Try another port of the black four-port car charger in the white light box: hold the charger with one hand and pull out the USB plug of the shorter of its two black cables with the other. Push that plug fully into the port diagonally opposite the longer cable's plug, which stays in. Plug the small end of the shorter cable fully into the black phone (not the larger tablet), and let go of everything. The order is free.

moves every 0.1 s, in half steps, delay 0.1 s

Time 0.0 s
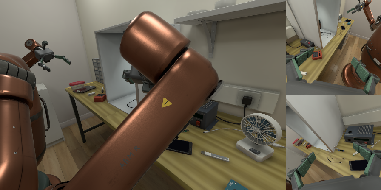C521 R506534359506547588596520482138e447563272 L356526476577555467452515414138e245545469

hold
L502500498
L508498497500502496500
L521494489501504492500e508502503
L537490482501506486500e512504505
L556486474499508482500e518504507
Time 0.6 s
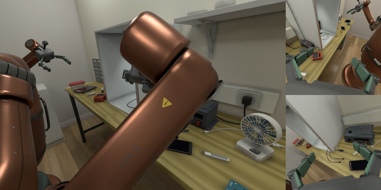C521 R506534359506548588596520482138e447563272 L358526475577553466452516414138e246546469

L572484465500512476500e525510510
L587478458498514470500e533512512
L597474450498514464500e539514513
L608470443495512460500e543516513
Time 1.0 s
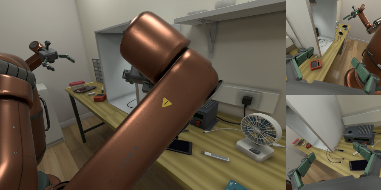C521 R506534359506548588596520482138e447563272 L369523470581544461448522417138e250546471

L614468437493510457500e549518513
L619466432491506455500e553518514
L621466430491502455500e559518514
L621470430489498457500e563518512
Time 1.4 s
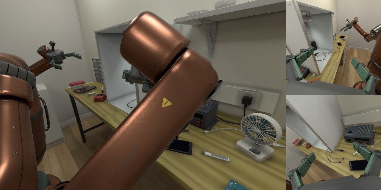C521 R506534359506548588596520482138e447563272 L387518460586523454449531420138e258548474

L619478432489494461500e567516510
L618490436486490465500e569514511
L614504439486484471500e572514509
L612520443487480479500e572512507
